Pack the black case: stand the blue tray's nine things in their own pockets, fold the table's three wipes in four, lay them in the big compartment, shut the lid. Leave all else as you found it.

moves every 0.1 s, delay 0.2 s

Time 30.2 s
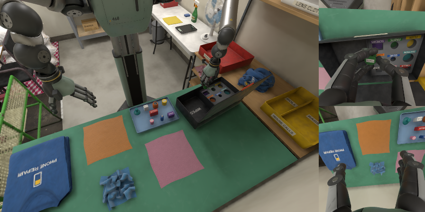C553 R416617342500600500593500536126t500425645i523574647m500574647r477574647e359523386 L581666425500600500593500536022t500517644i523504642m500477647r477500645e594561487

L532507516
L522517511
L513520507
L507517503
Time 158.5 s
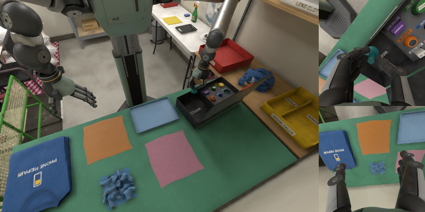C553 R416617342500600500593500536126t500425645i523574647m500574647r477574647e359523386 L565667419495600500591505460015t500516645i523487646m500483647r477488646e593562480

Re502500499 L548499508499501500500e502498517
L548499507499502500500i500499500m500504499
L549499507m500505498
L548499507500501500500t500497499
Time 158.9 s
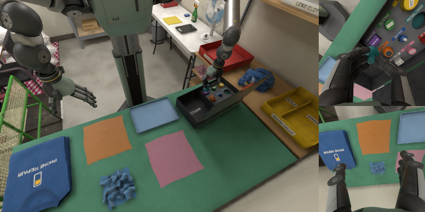C553 R416617342500600500593500536126t500425645i523574647m500574647r477574647e359523386 L587667422494600499590505457016t500517645i523487646m500483647r477487646e594562489

L548499507500501500500i500501500r500501500
L547498507500501500500t500496499
L546499508500501500500m500506499
L545501507500501500500
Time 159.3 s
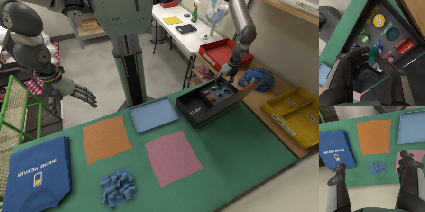C553 R416617342500600500593500536126t500425645i523574647m500574647r477574647e359523386 L606667426493600499590506456016t500517645i523487646m500484647r477487646e594562490

L535509506500501500500m500505499
L520519504t500497499
L508522502t500498499i500499500r500499500
L501519501m500504498
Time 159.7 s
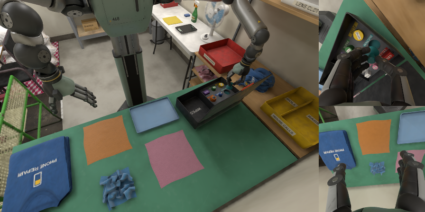C553 R416617342500600500593500536126t500425645i523574647m500574647r477574647e359523386 L623670429492600499589507455015t500516645i523488646m500483647r477488646e594564486

L498511501
L498503501
Lt500497499m500505499
Lt500495499i500501500r500501500
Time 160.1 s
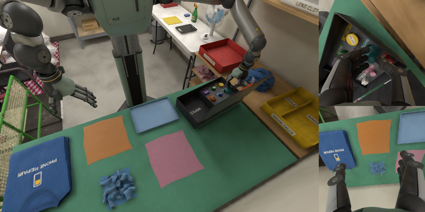C553 R416617342500600500593500536126t500425645i523574647m500574647r477574647e359523386 L625678429492600499589507455016t500517645i523487646m500483647r477487646e593567482

hold
Lm500506498
Lt500497499m500505498
L497498500t500498499
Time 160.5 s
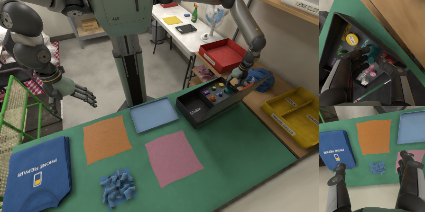C553 R416617342500600500593500536126t500425645i523574647m500574647r477574647e359523386 L625678429492600499589507455015t500516645i523487646m500483647r477488646e593567483

Lt500499499i500499500r500499500
Lm500504498
Lm500504499
Lt500497499m500504499
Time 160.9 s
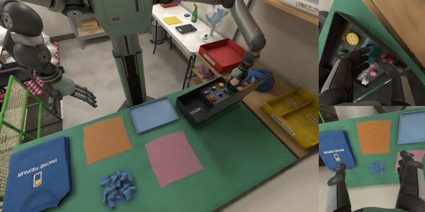C553 R416617342500600500593500536126t500425645i523574647m500574647r477574647e359523386 L624678429492600499589507455016t500517645i523487646m500483647r477488646e594567483

L499500501t500495499i500501500m500505499r500501500
L498502501499500499500
L498504501499500498500m500506498
L498505502499500497500m500506498
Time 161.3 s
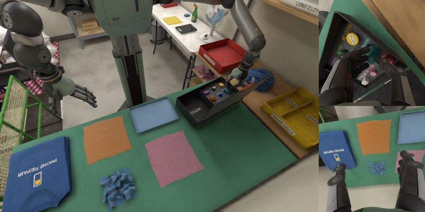C553 R416617342500600500593500536126t500425645i523574647m500574647r477574647e359523386 L624678429492600499589506455015t500516645i523487646m500483647r477487646e593567483

L498505502499500497500t500497499m500505498
Lt500498499i500499500r500499500
L499500501500500499500t500499499
Lm500504499
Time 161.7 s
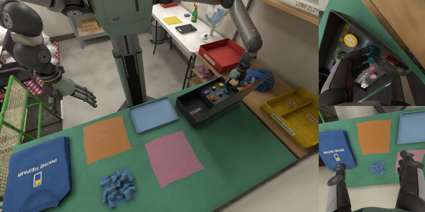C553 R416617342500600500593500536126t500425645i523574647m500574647r477574647e359523386 L624681429496600498589502455015t500516645i523488646m500483647r477488646e594568485

hold
Lt500497499m500505499
Lt500495499i500501500r500501500
Lm500506499
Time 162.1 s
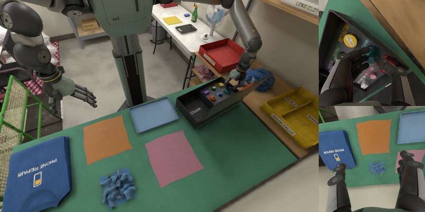C553 R416617342500600500593500536126t500425645i523574647m500574647r477574647e359523386 L624681429497600498589502455016t500517645i523487646m500483647r477487646e594568485

L498500500m500506498
L498502500m500505498
L499503500500501499500t500498499
L499502501i500499500r500499500
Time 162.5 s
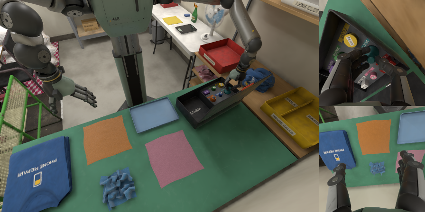C553 R416617342500600500593500536126t500425645i523574647m500574647r477574647e359523386 L624681429497600498589502455015t500516645i523488646m500483648r477488646e594568485

L499502501500500500500t500499499
L499502501m500504499
L499502500
L499502501t500497499m500505499
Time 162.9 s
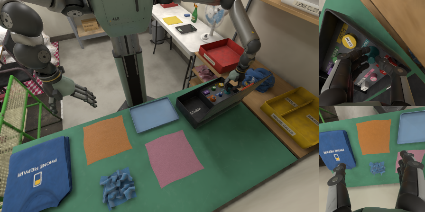C553 R416617342500600500593500536126t500425645i523574647m500574647r477574647e359523386 L624683429497600498589502454016t500517645i523487646m500483647r477487646e594569484

L499502501t500495499i500501500r500501500
L499503501m500506498
L499503501
L499502501t500497499m500505498
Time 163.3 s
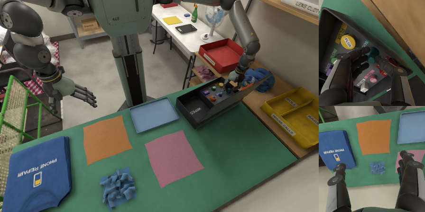C553 R416617342500600500593500536126t500425645i523574647m500574647r477574647e359523386 L624685429497600498589502454015t500516645i523487646m500483647r477488646e593570483

hold
Lt500498499i500499500r500499500
Lm500504498
Lt500499499m500504499
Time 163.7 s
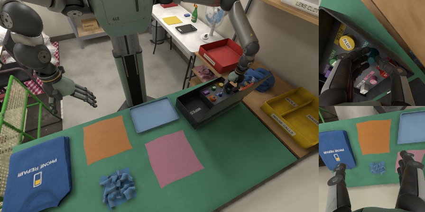C553 R416617342500600500593500536126t500425645i523574647m500574647r477574647e359523386 L624685429497600498589502454015t500516645i523488646m500483647r477488646e593570483

Lm500502499
Lt500499500m500501500
Lt500500501m500499500
Lt500501500
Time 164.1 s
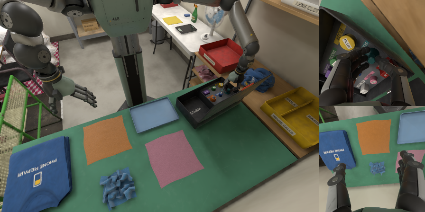C553 R416617342500600500593500536126t500425645i523574647m500574647r477574647e359523386 L624685429497600498589502454016t500517645i523487646m500483647r477487646e593570483

Lt500501500i500499500m500499500r500499500
Lt500501500i500498500m500499500r500498500
Lt500504500i500496500m500497500r500496500
Lt500506500i500493500m500495500r500493500
Lm500497499
Lr500495500
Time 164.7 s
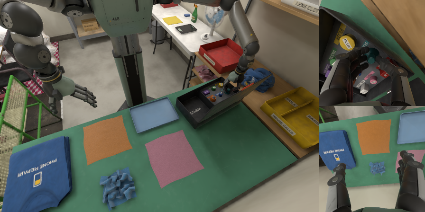C553 R416617342500600500593500536126t500425645i523574647m500574647r477574647e359523386 L624685429497600498589502454023t500520645i523483646m500480647r477484646e593570483

Lt500501500
Li500499500
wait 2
R500502504500497500500t500502500i500498500m500498500r500498500 L498487501t500502499i500497500m500498500r500498500
R502505506500493500500t500505500i500495500m500495500r500495500 L498474502t500505499i500494500m500495500r500494500
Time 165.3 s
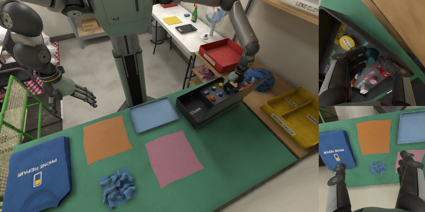C553 R416617342500600500593500536126t500425645i523574647m500574647r477574647e359523386 L624685429497600498589502454028t500523645i523479646m500478646r477479646e593570483

R504508509500489500500t500508500i500492500m500492500r500492500e500508496 L496464503t500509499i500491500m500492500r500491500
R505510511500486500500t500510500i500490500m500490500r500490500e499512495 L490460502t500511500i500489500m500489500r500489500
R505512512500485500500t500510500i500489500m500489500r500489500 L479465499501503500500
R505511511500485500500t500508500i500489500m500489500r500489500 L467475495501506500500
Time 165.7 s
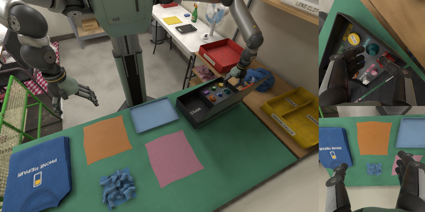C553 R418621345500600501587500550116t500432645i523565647m500565647r477565647e359526384 L622672430497600498589501454041t500530645i523471646m500471646r477471646e594565490

R505512511500485499500t500507499i500489499m500489499r500489499 L458485492501507499500e501492501
R505512511500485499500t500506499i500489499m500489499r500489499 L453491491500507499500e500495498
R505512512500485500500t500506500i500489500m500489500r500489500e502509494 L451492491500507500500e499496493
R506511512500485500500t500507499i500489500m500489500r500489500e501513493 L450492492501508500500
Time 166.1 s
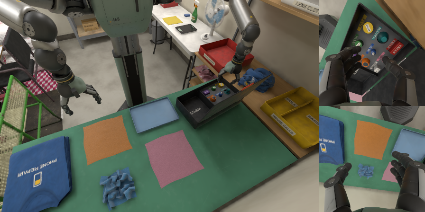C553 R420625349500600500575500566096t500440645i523554647m500554647r477554647e359527384 L608664426499600499585501447051t500535645i523466646m500466646r477467646e594562493

R506511512500486500500t500509499i500489500m500489500r500489500 L450492491501508500500
R505511511499485500500t500510500i500488500m500488500r500488500 L450492490500508500500
R506511512500485499500t500510500i500495500m500495500r500495500 L450492491500508500500
R507511513500485499500t500510500i500495500m500495500r500495500 L450491491500507500500
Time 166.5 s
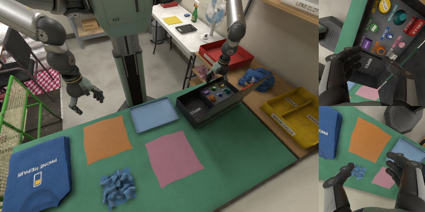C553 R423631354499600500558500582075t500448645i523541646m500541646r477541646e360531382 L586661421499600500578500437052t500535645i523466646m500466646r477466646e594561489

R509511513500485500500t500510500e507507493 L451492491500507500500e494493470
R510512513500485500500t500510500e508512491 L450493491500508500500
R512512514500485500500t500505500i500496500m500496500r500496500e509510491 L450493490500508500500
R513512515500485500500t500501500i500499500m500499500r500499500 L450494490501508500500
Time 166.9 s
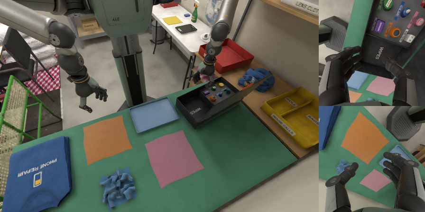C553 R427636360500600500537500593059t500458645i523535646m500535646r477535646e362533380 L565658416500600499570500429052t500535645i523466646m500466646r477466646e593559480

R514511515500486500500t500502500 L451495491500508500500
R514511515500485500500t500506500i500498500m500498500r500498500 L451497491500508500500
R515512515500485499500t500512498i500495499m500495499r500495499 L450497491500508501500
R514512515500485499500t500501500i500501500m500501500r500501500 L450497491500508501500e474491458
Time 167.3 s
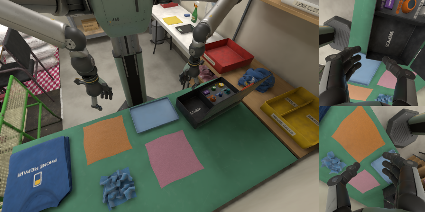C553 R432641366499600500515500599054t500462645i523534646m500534646r477534646e367536376 L543656411501600500561499421052t500535645i523466646m500466646r477466646e588557463

R514512516500485500500i500502500m500502500r500502500 L450497490500508500500e469485456
R514511516500485500500 L450497490500508500500e466490458
R514511515500486499500 L451497490500508501500
R515511515500486499500t500499500 L451497491500508501500
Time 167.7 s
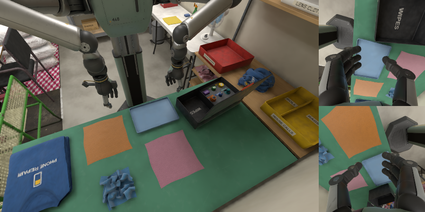C553 R439647372499600500492500600050t500466645i523533646m500533646r477533646e374538373 L522655406501600500551500414052t500535645i523466646m500466646r477466646e578554444

R514511514499486500500 L456497492499508500500
R512509513499488500500 L461498493499507500500
R509507510500491500500 L470498495500505500500
R506504507500494500500e510500498 L479498497500503501500
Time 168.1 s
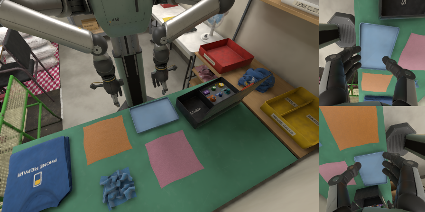C553 R445652379500600500469500595052t500464645i523534646m500534646r477534646e384540370 L499654400501600500539500408052t500535645i523466646m500466646r477466646e560553426

R503501504500497500500 L490499499
hold
R501499501
hold
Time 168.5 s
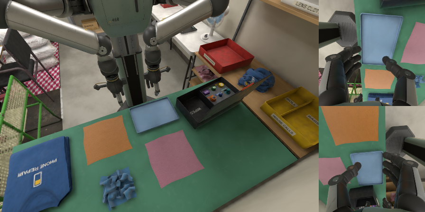C553 R447654381500600500464500593052t500464645i523534646m500534646r477534646e387540370 L494654399500600500536500407052t500535645i523466646m500466646r477466646e556554423

hold
hold
R499500501
L501500502
hold
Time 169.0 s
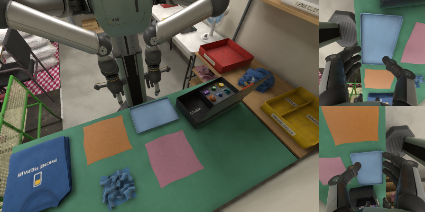C553 R447654380500600500464500593052t500464645i523534646m500534646r477534646e387540370 L494654399500600500536500407052t500535645i523466646m500466646r477466646e556554423

hold
hold
B501497500
B504489500
B508478500
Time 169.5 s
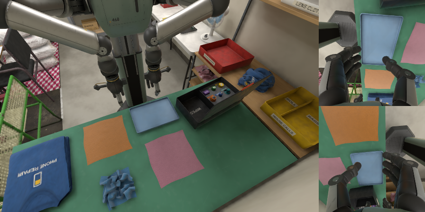C553 R447654380500600500464500593052t500464645i523534646m500534646r477534646e387541370 L494654399500600500536500407052t500535645i523466646m500466646r477466646e556554423

B513466500
B516456500
B519449501
B521444501
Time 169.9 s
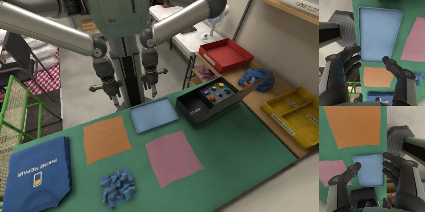C553 R438654373499600500464500593052t500464645i523534646m500534646r477534646e375541360 L486654391499600500536500407052t500535645i523466646m500466646r477466646e545554413

B522442500
B521441500
B520444500
B519448500
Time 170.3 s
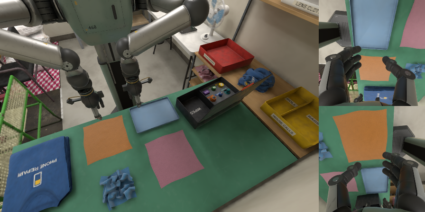C553 R418654355500600500464500593052t500464645i523534646m500534646r477534646e355541342 L465654373500600500537500407052t500535645i523466646m500466646r477466646e525554396

B517455500
B513464500
B509476500
L504499504 B505487500
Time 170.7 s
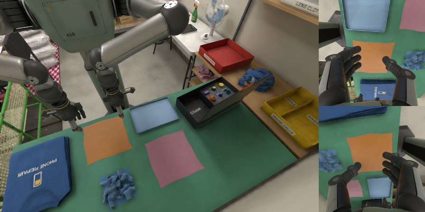C553 R401654341500600500464500593052t500464645i523534646m500534646r477534646e342540330 L449654359500600500537500407052t500535645i523466646m500466646r477466646e511554384

hold
hold
hold
hold
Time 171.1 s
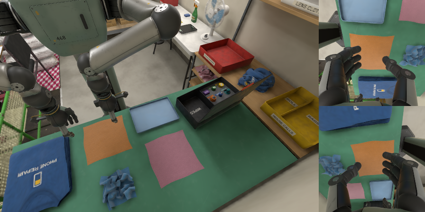C553 R396654336500600500464500593052t500464645i523534646m500534646r477534646e337540326 L444654355500600500537500407052t500535645i523466646m500466646r477466646e507554380

hold
hold
hold
hold
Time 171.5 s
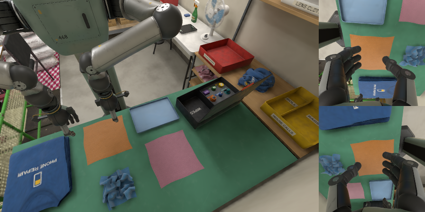C553 R397654336500600500464500593052t500464645i523534646m500534646r477534646e337541326 L444654355500600500537500407052t500535645i523466646m500466646r477466646e506554380

hold
R500509501 L500509501
R500520501 L499520501
R500531501e504531493 L498531501
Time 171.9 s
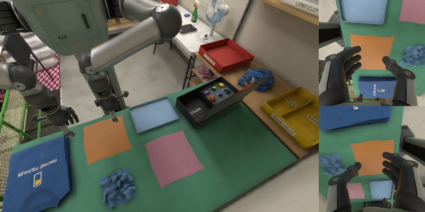C553 R397654337500600500464500593052t500464645i523534646m500534646r477534646e337542325 L444654355500600500537500407052t500535645i523466646m500466646r477466646e506555379

R500538501e504538493 L498538500
R499541502e502538494 L498541501
R500539502e501541496 L498539501
R499540502 L498540501
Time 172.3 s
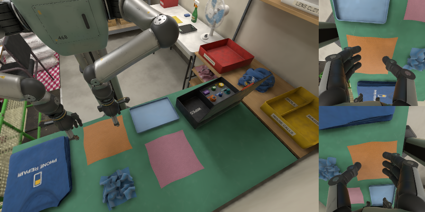C553 R397669337500600501464499593052t500464645i523534646m500534646r477534646e339556323 L444669355500600500537501407052t500535645i523466646m500466646r477466646e503565377

R499541502 L499541502
R500537501 L499537501499501500500
R500532502 L498532501
R500524502e502522502 L499524501
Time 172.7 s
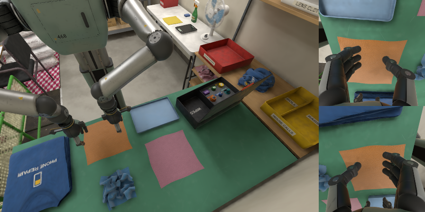C553 R396685337500600501464499593052t500464645i523534646m500534646r477534646e340568322 L443685355500600501537501407052t500535645i523466646m500466646r477466646e501574376

R500516502e497521503 L499515501
R500507501 L500507501
R500501501
hold
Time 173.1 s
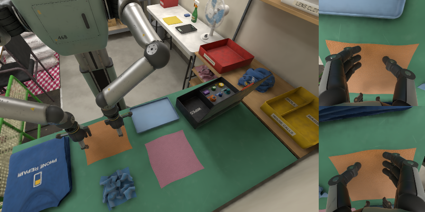C553 R396697337500600501464499593052t500464645i523534646m500534646r477534646e341578323 L442697355500600500536500407052t500535645i523466646m500466646r477466646e498582376

hold
hold
R500500500 L500501501
R500502500 L499502501
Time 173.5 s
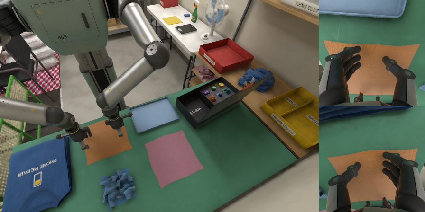C553 R396697337500600500464500593052t500464645i523534646m500534646r477534646e340578323 L442697355500600500536500407052t500535645i523466646m500466646r477466646e498583377

R500502501 L499502501
R500502501 L500502501
R500502501 L500502501
R500502501 L500502501
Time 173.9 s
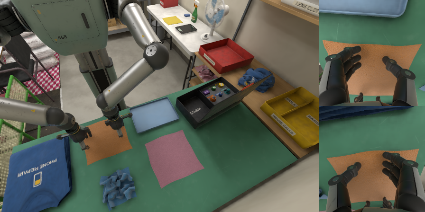C553 R396698337500600500464500593052t500464645i523534646m500534646r477534646e340579324 L442698354500600500536500407052t500535645i523466646m500466646r477466646e498583376

R500502501 L500502501
R500503501 L500502501
R500502501 L500502501
R500502501499500500500 L500502500
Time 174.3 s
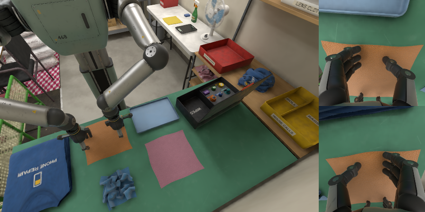C553 R396699337500600500464500593052t500464645i523534646m500534646r477534646e341580324 L442699355500600500536500407052t500535645i523466646m500466646r477466646e497584377

R500502501 L500502500
R500502501 L500502501
R500502501 L500502501
R500502501 L500502501
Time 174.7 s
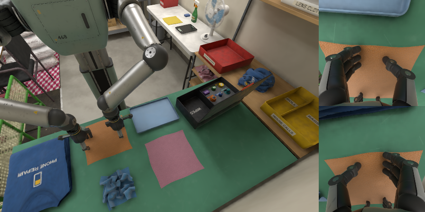C553 R396701337500600500464500593052t500464645i523534646m500534646r477534646e341581324 L442701354500600500536500407052t500535645i523466646m500466646r477466646e497585377

R500498501 L500499501
Li500500501r500500501
hold
hold
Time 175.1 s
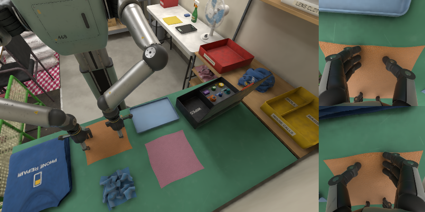C553 R396701337500600500464500593052t500464645i523534646m500534646r477534646e341581324 L442701354500600500536500407052t500535645i523466646m500466646r477466646e497585377

hold
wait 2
R500501500 L499501501
Li500500499r500499499
R500502501 L500502501
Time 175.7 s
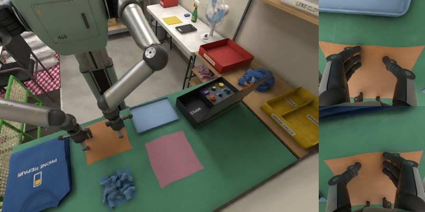C553 R396701337500600500464500593052t500464645i523534646m500534646r477534646e341581324 L442701354500600500536500407052t500535645i523466647m500466646r477466647e497585377

R500502501
Li500499500r500499500
hold
Ri500501501 Lm500500501
Rm500501501r500501501 Lr500499501
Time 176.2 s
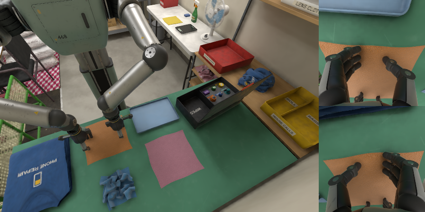C553 R396701337500600500464500593052t500464645i523534646m500534646r477534646e341581324 L442701354500600500536500407052t500535645i523466646m500466646r477466646e497585377

Lt500501500i500499501
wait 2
R500502501500501500500
L500502501501500500500
R500501502500500500500
Rm500501500
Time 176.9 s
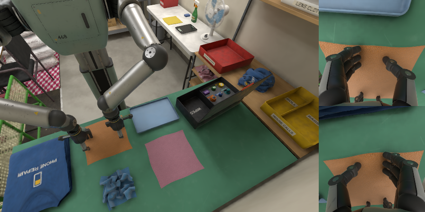C553 R396701337499600501464499593052t500464645i523534647m500534647r477534647e341581324 L442701354500600501536501407052t500536645i523466647m500466647r477466647e497585377

R500501501500500500500r500501500 Lt500501501
hold
R500502502
hold
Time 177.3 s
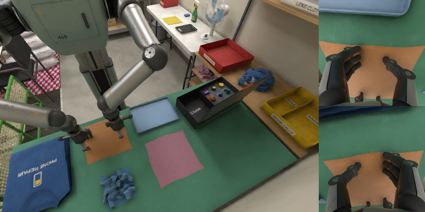C553 R396701337499600501464499593052t500464645i523534647m500534647r477534647e341581324 L442701354500600501536501407052t500535645i523466647m500466647r477466647e497585376

hold
L500501501
hold
Lt500502500
hold
Rt500503500i500498500m500498500r500498500 Lt500497500i500503500m500503500r500503500
Rt500505500i500495500m500495500r500495500 L500502501t500495500i500505500m500506500r500505500
R500501502 Li500505500r500505500
R500501501t500505500i500495500m500495500r500495500 Lt500495500i500505500r500505500
R500502500t500505500i500495500m500495500r500495500 Lt500499500i500506500m500506500r500506500
